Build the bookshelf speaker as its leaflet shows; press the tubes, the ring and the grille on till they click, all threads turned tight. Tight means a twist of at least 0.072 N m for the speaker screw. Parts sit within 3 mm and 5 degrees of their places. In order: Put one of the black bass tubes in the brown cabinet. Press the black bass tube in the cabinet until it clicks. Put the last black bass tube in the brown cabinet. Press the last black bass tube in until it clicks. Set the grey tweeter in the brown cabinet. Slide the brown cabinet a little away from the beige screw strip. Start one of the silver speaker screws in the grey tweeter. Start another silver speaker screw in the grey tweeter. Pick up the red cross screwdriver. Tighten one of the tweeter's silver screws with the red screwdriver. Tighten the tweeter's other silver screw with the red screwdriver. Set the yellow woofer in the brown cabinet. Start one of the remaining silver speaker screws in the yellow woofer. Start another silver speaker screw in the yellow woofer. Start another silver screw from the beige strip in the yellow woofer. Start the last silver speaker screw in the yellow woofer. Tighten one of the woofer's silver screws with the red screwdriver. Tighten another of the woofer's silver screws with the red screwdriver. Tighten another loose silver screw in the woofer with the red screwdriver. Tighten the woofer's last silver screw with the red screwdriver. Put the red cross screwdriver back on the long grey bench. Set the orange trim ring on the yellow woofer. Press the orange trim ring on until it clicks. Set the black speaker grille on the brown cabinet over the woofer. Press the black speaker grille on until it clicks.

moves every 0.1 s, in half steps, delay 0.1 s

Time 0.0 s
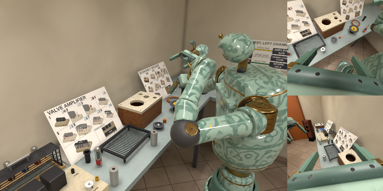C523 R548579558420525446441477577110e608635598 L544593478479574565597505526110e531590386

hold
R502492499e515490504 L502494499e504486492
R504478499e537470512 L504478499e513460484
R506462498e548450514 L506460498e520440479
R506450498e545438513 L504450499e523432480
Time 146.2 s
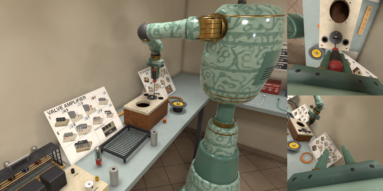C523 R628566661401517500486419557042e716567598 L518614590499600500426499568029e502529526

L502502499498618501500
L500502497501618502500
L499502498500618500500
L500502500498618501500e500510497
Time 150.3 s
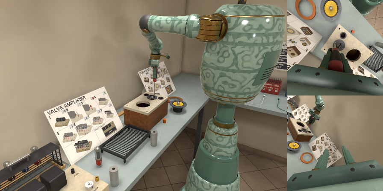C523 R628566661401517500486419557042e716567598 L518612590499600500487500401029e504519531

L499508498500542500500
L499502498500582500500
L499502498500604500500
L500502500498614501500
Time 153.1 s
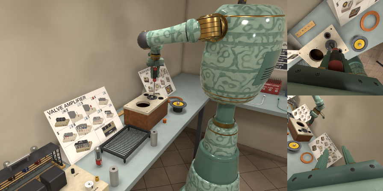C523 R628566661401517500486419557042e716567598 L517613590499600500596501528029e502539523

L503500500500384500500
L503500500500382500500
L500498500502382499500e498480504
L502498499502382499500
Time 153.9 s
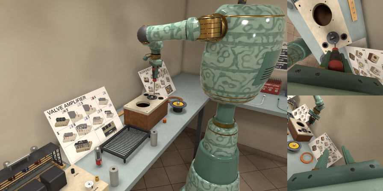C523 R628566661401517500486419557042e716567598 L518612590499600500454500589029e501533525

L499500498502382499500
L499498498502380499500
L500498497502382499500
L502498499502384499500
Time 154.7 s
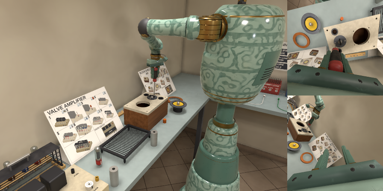C523 R628566661401517500486419557042e716567598 L517613590499600500423500436029e502524528

L501500502500396500500e509478511
L499498498502412499500
L499498498502448499500
hold
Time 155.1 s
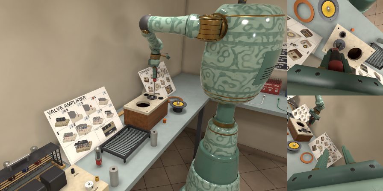C523 R628566661401517500486419557042e716567598 L517612591499600500484500401029e504520530

L499498498500498500500
hold
L500500500
L502506499
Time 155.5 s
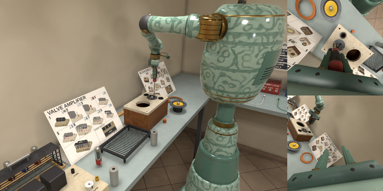C523 R628566661401517500486419557042e716567597 L517612590500600500487500401029e504520530

L502510499500506500500
L499508498500538500500
L500504500498574501500
L500504500498600501500
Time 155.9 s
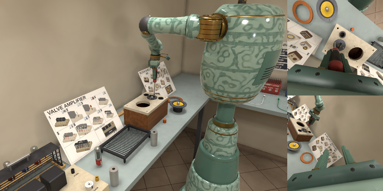C523 R628566661401517500486419557042e716567598 L517614590500600500468500405029e504521530

L501504502498612501500e497518492
L499504498500608500500
L499504498500596500500
L499504498500578500500
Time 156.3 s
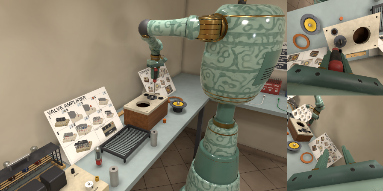C523 R628566661401517500486419557042e716567598 L517614590500600500410500456029e503525529

L499504498500562500500
L500504500500556500500
L504504499500554503500
L500504497501554502500
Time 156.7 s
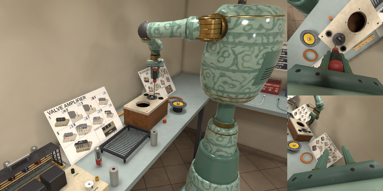C523 R628566661401517500486419557042e716567598 L518614591500600500400500501029e502528527

L499504498500554500500
L497504500499554498500e501506502
L501504502498554501500
L501504502498554501500
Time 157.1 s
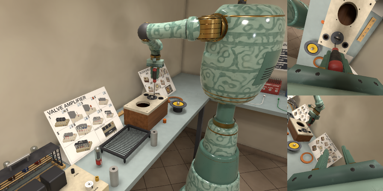C523 R628566661401517500486419557042e716567598 L517614590500600500409500540029e502530526

L499504498500554500500
L498504497502554499500
L502504496501554502500
L503504500500554503500
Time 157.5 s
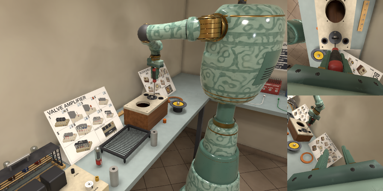C523 R628566661401517500486419557042e716567598 L518614590500600500431500573029e502531526

L501502502498552501500
L499502498500540500500
L498502497502526499500
L500502500500520500500
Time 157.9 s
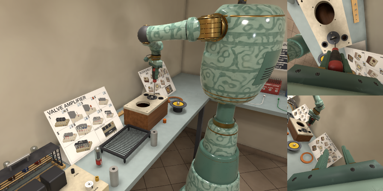C523 R628566661401517500486419557042e716567598 L518614590499600500458500591029e502533525

L499502498500520500500
L500502500500520500500
L500498500500492500500
hold
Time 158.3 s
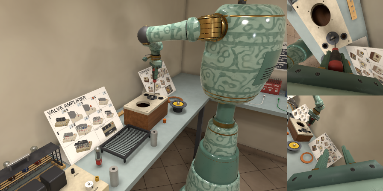C523 R628566661401517500486419557042e716567598 L518614590499600500468500595029e502533525

hold
L500500500
hold
R491510492498500497500 L500484500
R478526479492498493500 L499460498501502502500
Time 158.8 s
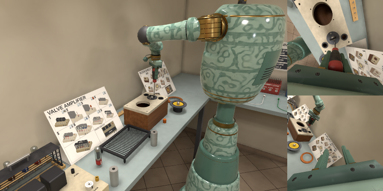C523 R628566660401517500486419557042e716567598 L518614590499600500462500592029e502533525

R463546466487496490500 L490444487507508505500
R450562453482496486500 L481442472514518512500
R443570446480496485497 L462450458520532522500
R441574444480496485500 L446462441527546535500
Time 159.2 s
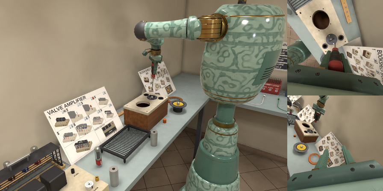C523 R619577652403525495478428565042e715568597 L514602587493599508472490595029e498527519

R443576446481496482500 L435470429530552542500
R444578445481498482500 L432472423530554548500
R445578446481498482500e472522504 L434470425526552553500
R445578446481498482500e467526506 L435470424526548559500
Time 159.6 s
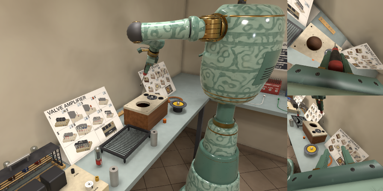C523 R606594640407535488468441574039e711571598 L500596572470588537517467593029e491526492

R445576449482500481497e462526507 L434468425522544561500
R447578448482500481500e458528505 L435468424519540566500
R447576448482500481500e454530503 L437466425516534569500
R447578448482500481500e447532501 L438466424514530570500
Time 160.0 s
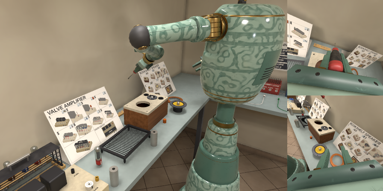C523 R594611629413546481460457581036e703577599 L486589555450561562560473575029e495527460

R445578449482500481500e443532499 L447470432511524563500
R445578449483502478500e441532496 L459478448507516551500
R445578449483502478500 L473486468505510532500
R445578449484502480500 L487494487504504515500
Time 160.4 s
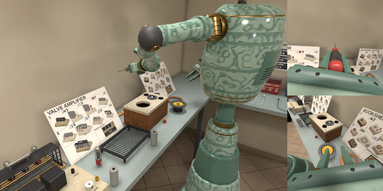C523 R581628617420555475456475586036e691584599 L476584542441534574578498563029e505526442

R448576449485502481500
R448576449486504478500
R450578453487504480500 L500496500
R455582459489504483500
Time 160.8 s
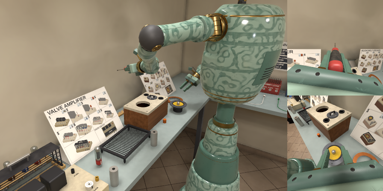C523 R569645606429563469455492589036e675590597 L475583541441531574578500562029e506525441

R469576471493502488500
R486560485495502494500e454510480
R496538495
R502516499
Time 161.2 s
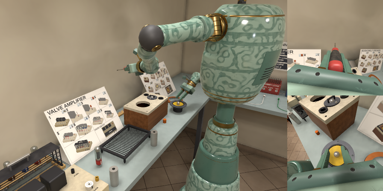C523 R563660600433566466455500589036e661593593 L475583541441531575578500562029e506525440

R503504500502500499500
hold
hold
hold
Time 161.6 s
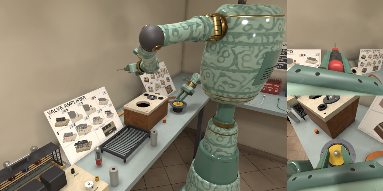C523 R564662600434567467455500589036e660593592 L475583541441531575578500562029e506525440

hold
R500498503
hold
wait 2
R499518498
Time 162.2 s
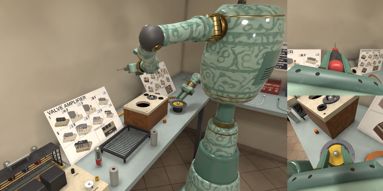C523 R563661601434567467455500589036e660593592 L475583541441531575578500562029e506525440

R496534495
R496536495
R499528498
R502516499
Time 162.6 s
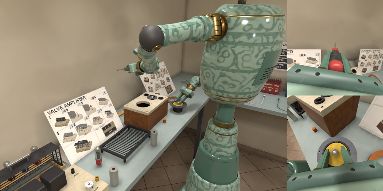C523 R563668600434567467455500589036e656594591 L475583541441531575578500562029e506525440

hold
hold
R500498500500500500464
hold
